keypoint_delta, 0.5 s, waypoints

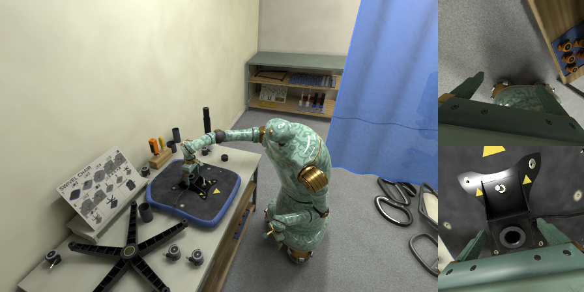R -210 977 1094, 0 100 -2, -41 -2 -91, 106. L 270 1317 880, -5 99 15, -29 -15 95, 110. Base. Camera 1745, -3 57 82, 100 5 0

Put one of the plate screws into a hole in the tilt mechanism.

R517384566407506426498474489 L501500501499501498499500498 B500500500
